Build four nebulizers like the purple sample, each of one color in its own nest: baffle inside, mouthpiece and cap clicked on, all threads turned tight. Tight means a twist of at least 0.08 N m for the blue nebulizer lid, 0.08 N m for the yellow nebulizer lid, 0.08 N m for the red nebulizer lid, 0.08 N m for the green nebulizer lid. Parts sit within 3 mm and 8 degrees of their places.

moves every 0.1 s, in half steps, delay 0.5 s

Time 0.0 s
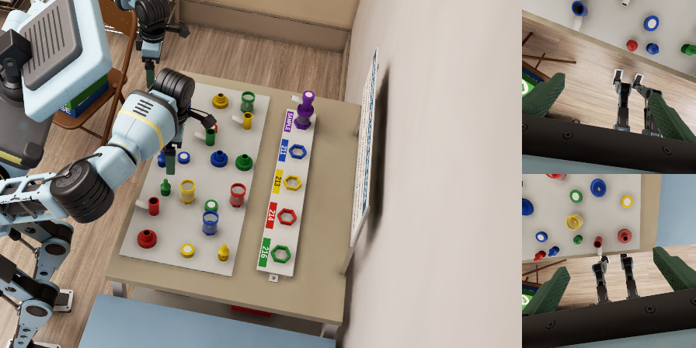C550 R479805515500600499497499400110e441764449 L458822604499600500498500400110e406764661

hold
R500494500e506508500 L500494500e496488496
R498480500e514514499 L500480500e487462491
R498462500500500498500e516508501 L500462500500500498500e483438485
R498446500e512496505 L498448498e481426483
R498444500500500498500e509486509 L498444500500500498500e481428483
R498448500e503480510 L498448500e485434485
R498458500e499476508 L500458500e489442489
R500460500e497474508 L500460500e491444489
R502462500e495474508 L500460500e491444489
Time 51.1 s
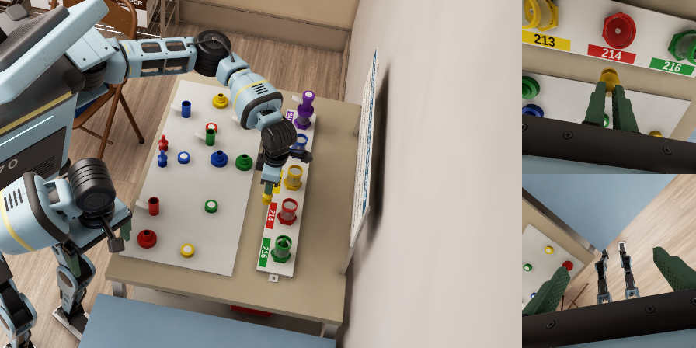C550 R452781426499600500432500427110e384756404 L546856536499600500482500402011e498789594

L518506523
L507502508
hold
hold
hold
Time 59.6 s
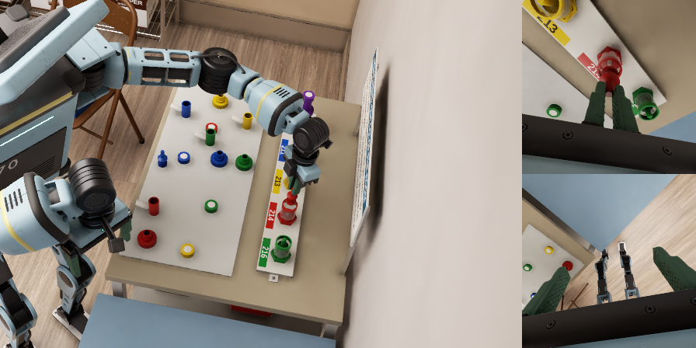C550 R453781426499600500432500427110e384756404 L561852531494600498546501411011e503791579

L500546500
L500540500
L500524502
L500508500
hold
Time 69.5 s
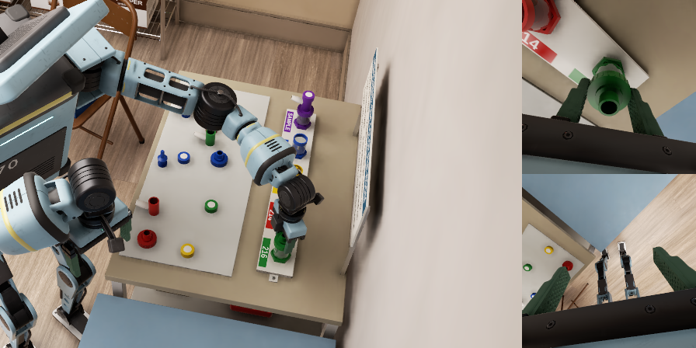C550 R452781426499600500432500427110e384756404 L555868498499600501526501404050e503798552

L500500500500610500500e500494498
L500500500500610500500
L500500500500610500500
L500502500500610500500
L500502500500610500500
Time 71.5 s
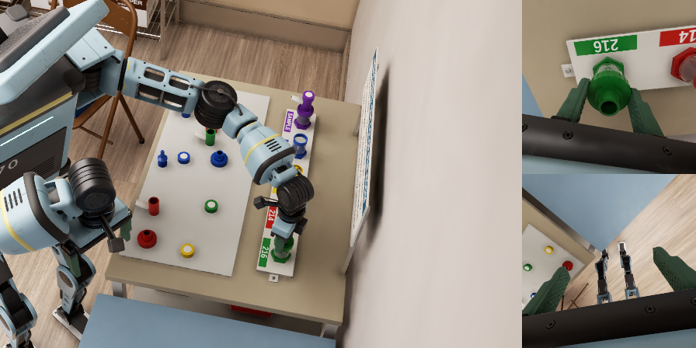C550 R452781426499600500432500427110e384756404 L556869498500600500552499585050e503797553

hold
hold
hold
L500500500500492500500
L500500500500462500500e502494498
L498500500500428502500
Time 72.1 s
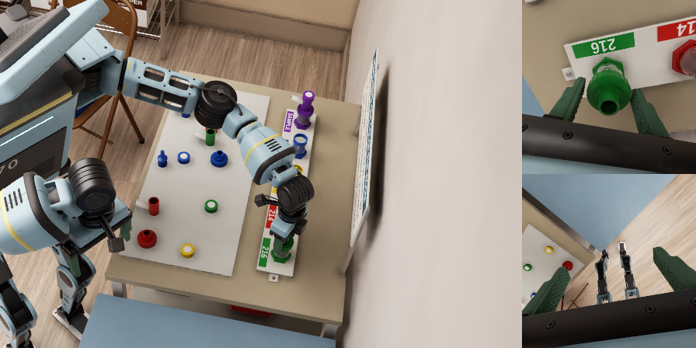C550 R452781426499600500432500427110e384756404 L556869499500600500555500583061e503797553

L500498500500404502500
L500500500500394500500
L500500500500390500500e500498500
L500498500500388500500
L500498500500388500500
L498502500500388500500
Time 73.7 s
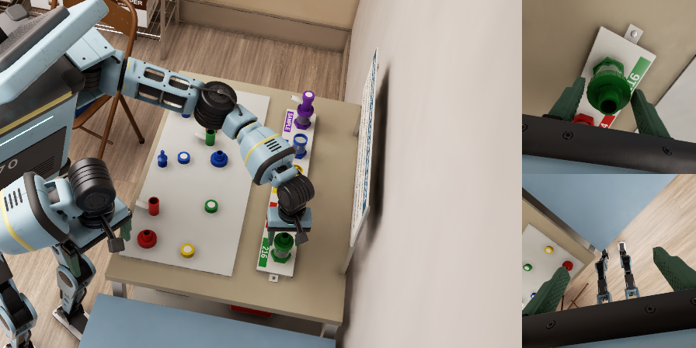C550 R452781426499600500432500427110e384756404 L555869499499600501401500483061e503798552

L500500502500388500500
L500500500500390500500
L500500500500396500500
L500500500500410500485e500496502
L500498500500446500500
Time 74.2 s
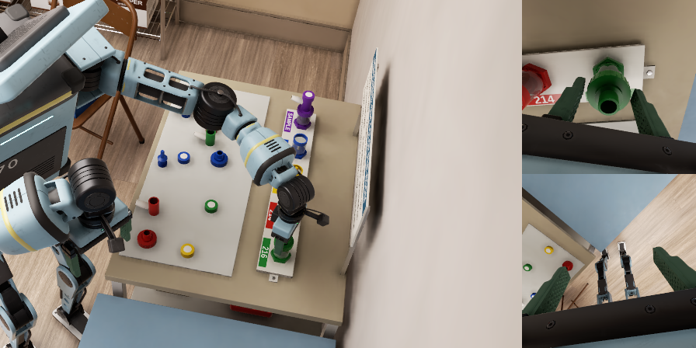C550 R453781426499600500432500427110e384756404 L555869498500600501464501407061e503798552

hold
L500500500500498500500
L500500500500506500500
L500502500500536500494
L500502500500570500500
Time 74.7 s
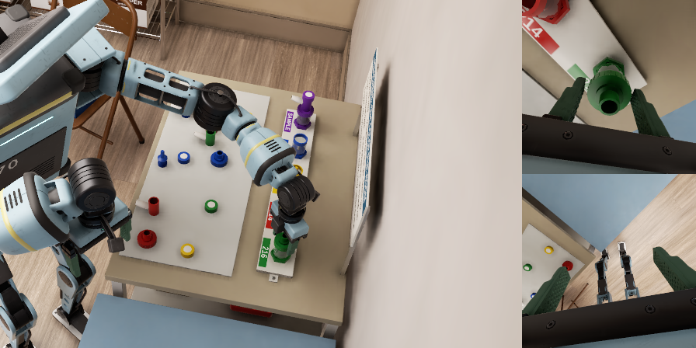C550 R452781426499600500432500427110e384756404 L555869499499600501556501417054e503798552

L500500500500592500500
L500500500500604500500
L500500500500608500500e500494500
L500500500500608500500
L500500500500610500500
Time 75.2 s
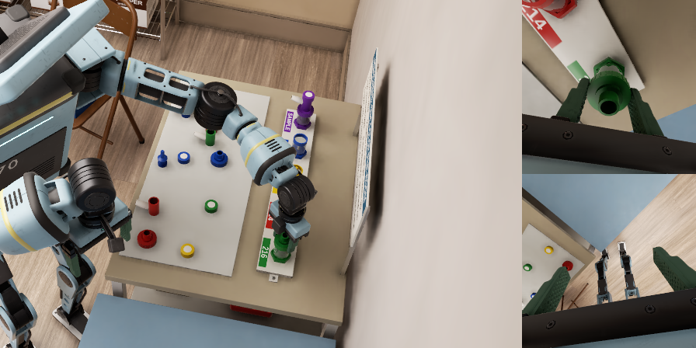C550 R452781426499600500432500427110e385756404 L555869499499600501554501416051e503798552

L500502500500608500500
L500500500500608500500
L498500500500608500500e504494500
L498500500500610500500
L500500500500610500500
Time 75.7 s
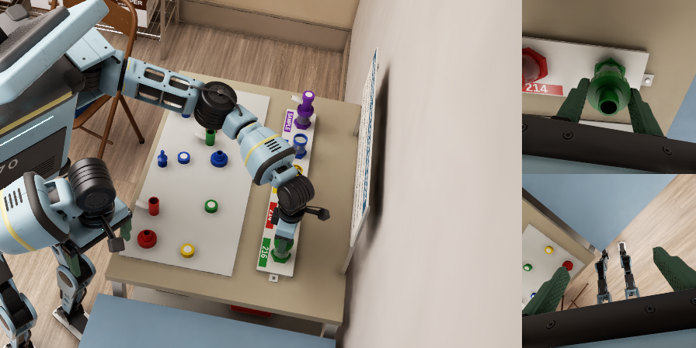C550 R452781426499600500432500427110e384756404 L556869499500600501464501407051e503798552

L500500500502610502500
L500500500502610500500
L498500500500608500500e500494500
L498500502500608500500
L500500502500610500500
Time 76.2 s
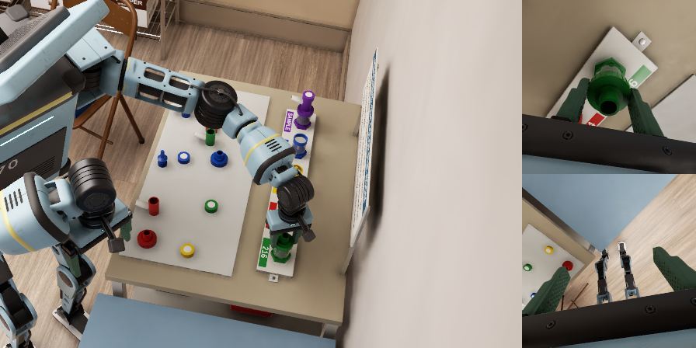C550 R453781426499600500432500427110e385756404 L556869499500600500402500480051e503797553

L500500502502610500500
L500500500502610500500
L500500500500608500500e502494498
L500500502500600500500
L500500502500586500500
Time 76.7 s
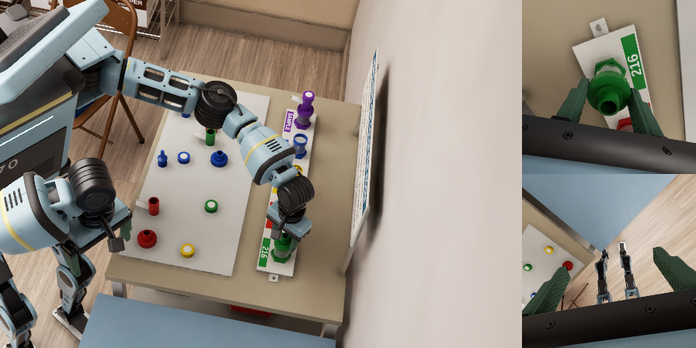C550 R452781426499600500432500427110e384756404 L555869498500600500424500565051e503797552

L500500502502554500500
hold
L500500500
hold
L500500500500504500517
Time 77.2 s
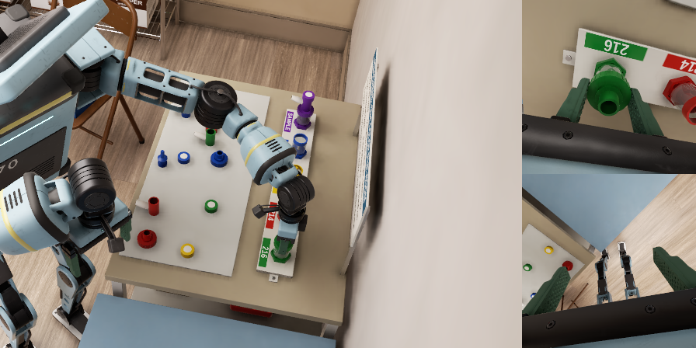C550 R452781426499600500432500427110e384756404 L555869498499600500522500598051e503797552

hold
hold
hold
hold
hold
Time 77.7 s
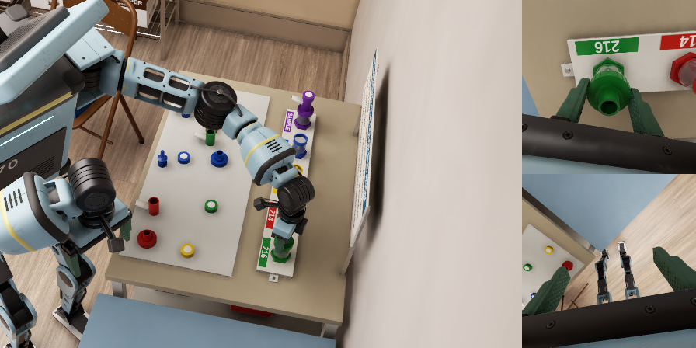C550 R452781426499600500432500427110e384756404 L555869499499600501543499590051e503797552

L500480500
L496460502500496500500
L483460515498478500500
L464480531500456502500
L447490546500434504500e502488582
L434494555500420506466e497488592
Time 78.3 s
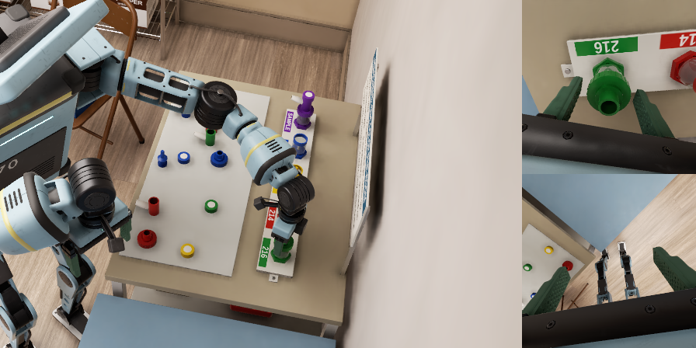C550 R452781426499600500432500427110e384756404 L555869499499600501545500589068e503797552

L429498564501410508500e489490597
L425500564501406508500
L425502564503406508500
L425504564505408508500
L425504564505406508500
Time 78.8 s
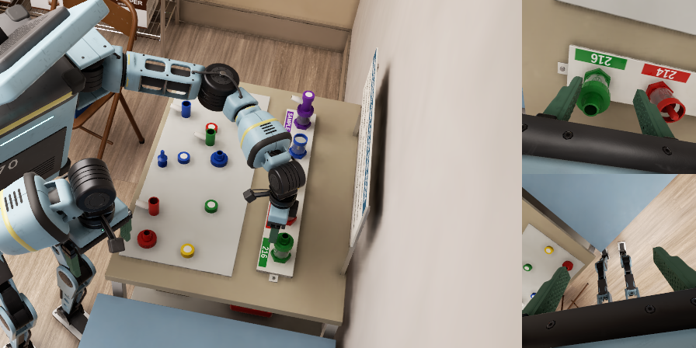C550 R453781426499600500432500427110e384756404 L547862506498600500509500600068e504793565

L425504564505406510500
L425504564507406510500
L425504564509406509500
L425506564509408509500
L425506564509406509500
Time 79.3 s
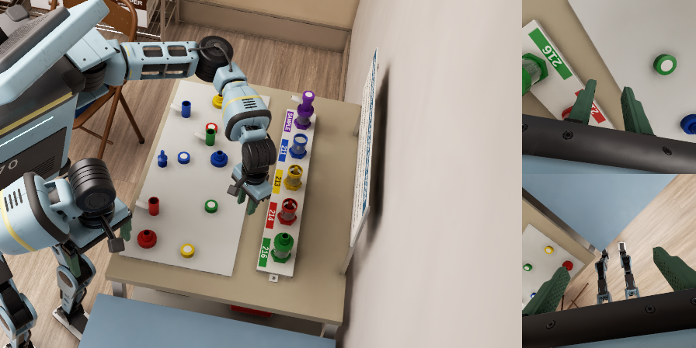C550 R452781426499600500432500427110e385756404 L527862523493600499431496573034e499791590

L425504564511406509500
L425504564511408509500
L427506564511410511500
L427506564513408511500e442472555
L426504562515408511500
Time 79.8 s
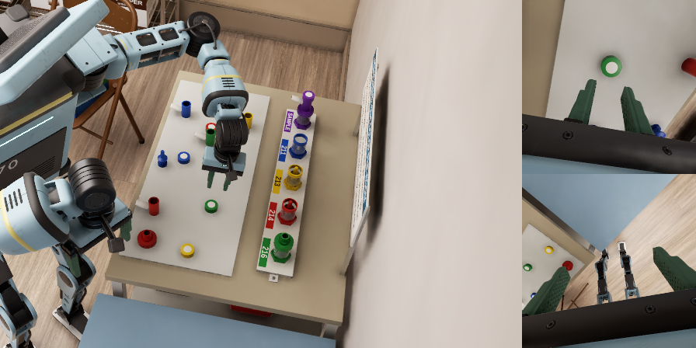C550 R452781426499600500432500427110e385756404 L506863540488599497401488494034e489787609

L424504562515408511500
L425504564517410511500
L428504562517412509500e429466539
L440504551513426509500
L457502537509446507500
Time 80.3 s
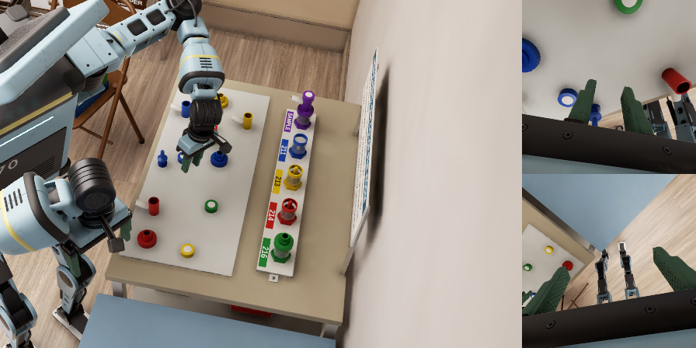C550 R452781426499600500432500427110e384756404 L486864557483598496441486421034e475779625

L475500520506470504500
L492500507
hold
hold
L502514502502500498500
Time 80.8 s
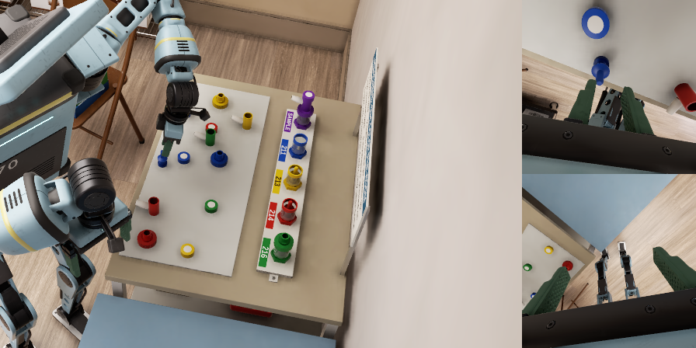C550 R452781426499600500432500427110e385756404 L468864572478597494513497401034e457770635

L502528502502500494500
L502532500501500492500
L502528500502500494500
L502518500502500496500
hold
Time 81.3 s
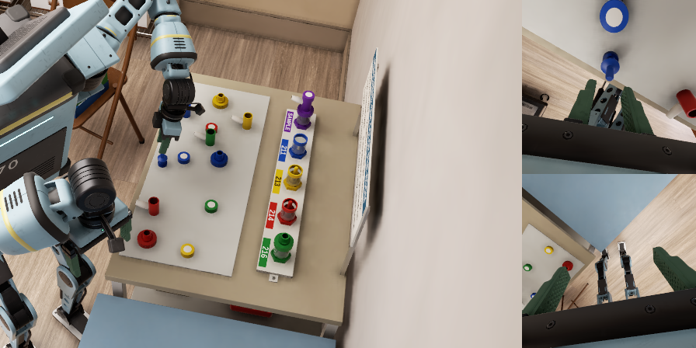C550 R452781426499600500432500427110e385756404 L466864573478597494522499402034e454768636

hold
L500500500500500500475
L500500500
hold
hold
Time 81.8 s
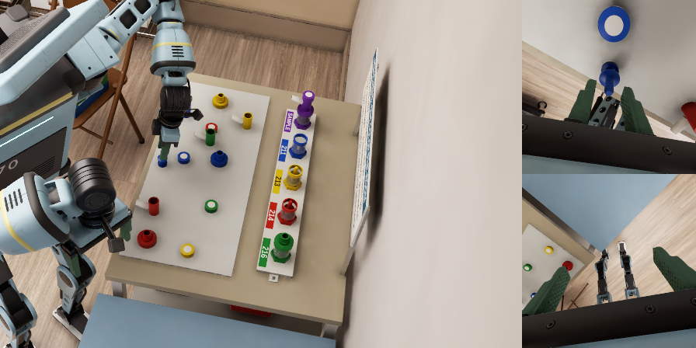C550 R453781426499600500432500427110e385756404 L466871574483599496522500402034e458770635

hold
hold
L506480502500502500497
L514460503498506502500e475492510
L531456508500514500500e477494510
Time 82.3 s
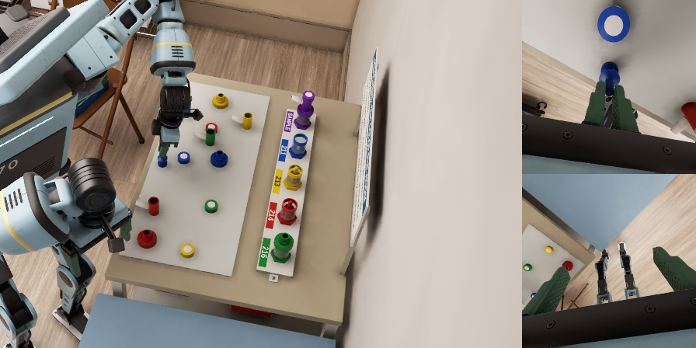C550 R452781426499600500432500427110e385756404 L466871574483599496522500402011e458770635

L551460510500520496500
L579464516500530496500
L604464520500540496500
L616468523500546496500
L620474525500548496500e537522485
L620480525502548496500e547528478
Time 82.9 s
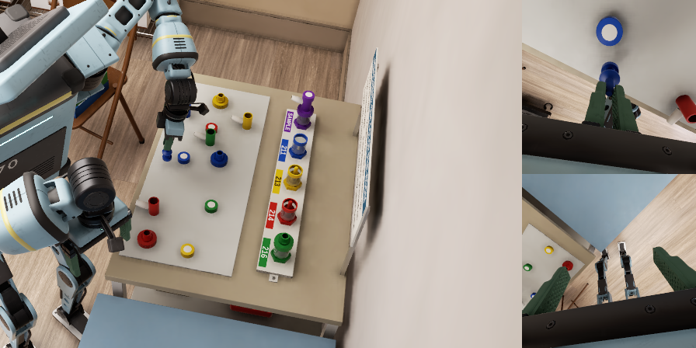C550 R452781426499600500432500427110e384756404 L470865574483598496517499401011e455769636

L622482525502550498500e550526474
L622484525502550498500
L622486525502550498500
L622486525504550498500
L622488525504550500500
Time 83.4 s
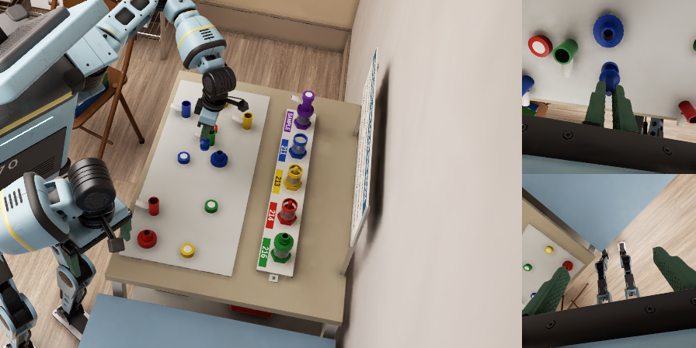C550 R452781426499600500432500427110e384756404 L500855581486599502477499403011e460771634

L624488525504550500500
L624490525504550500500
L610494522504544500500
L600496521504540500500
L584502518504534500500
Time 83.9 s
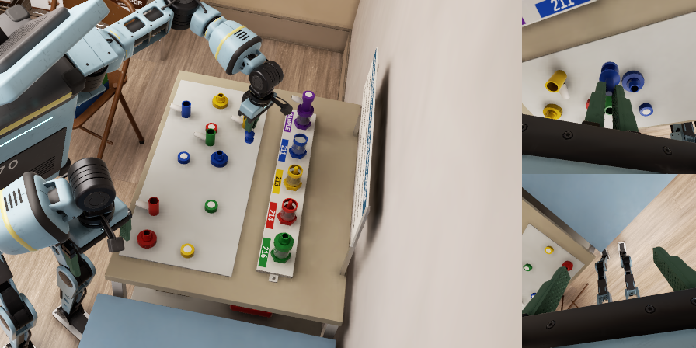C550 R452781426499600500432500427110e385756404 L533851588489599509436500423011e474778625

L569510515504528500500e542512423
L547512511504518498500
L525504506504508498500
hold
hold
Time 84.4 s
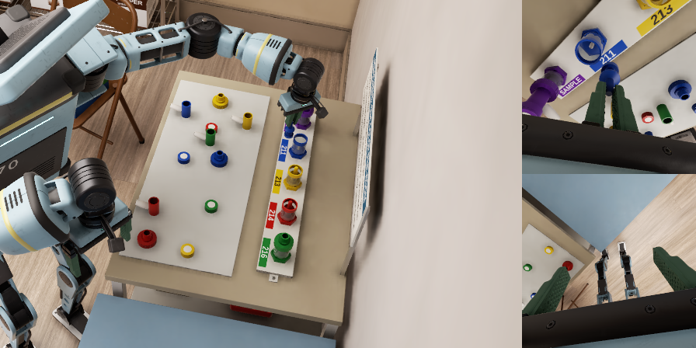C550 R453781426499600500432500427110e385756404 L560849593492599514412499452011e491786607

hold
L500522500
L500542500502500500500
L500550500
L500548498
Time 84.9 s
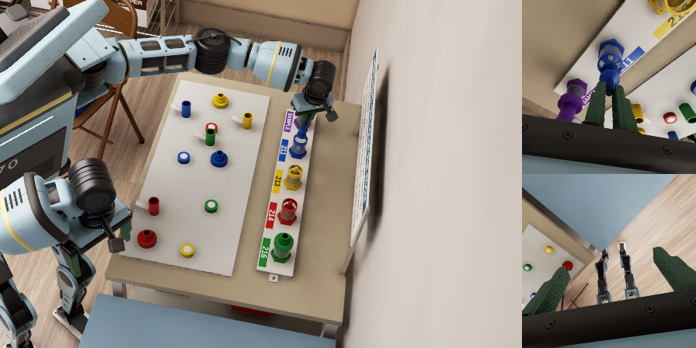C550 R452781426499600500432500427110e384756404 L570851595493598516406499465011e498788594

L500546498
L500540500
L502524500
L500508500
hold
